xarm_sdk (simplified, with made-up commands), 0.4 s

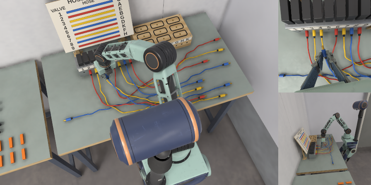R 541 197 106, 17 4 -98, 21 -98 0, 14. Base. Camera -208 216 1295, 44 -12 -89, -32 -95 -3
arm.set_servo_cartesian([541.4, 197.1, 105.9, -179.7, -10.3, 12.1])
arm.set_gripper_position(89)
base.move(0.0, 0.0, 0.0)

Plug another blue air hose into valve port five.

arm.set_servo_cartesian([593.0, 180.9, 62.0, -179.7, -10.9, 0.1])
arm.set_gripper_position(0)
base.move(0.1, 0.0, 0.0)
